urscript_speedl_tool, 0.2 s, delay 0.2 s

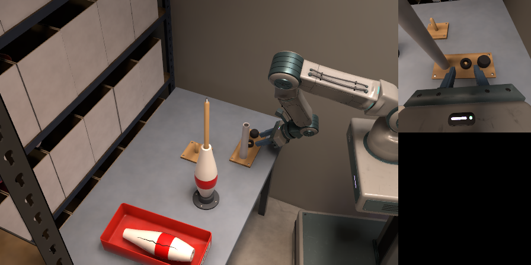R 240 1261 1217, -71 64 29, 39 0 92, 43. Base. Camera 1325, 0 71 71, 100 1 0

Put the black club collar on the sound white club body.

speedl(in_tool([0.003, 0.001, 0.007, 0.00, 0.00, 0.00]), a=5)
rq_move(154)
set_base([0.000, 0.000, 0.00])
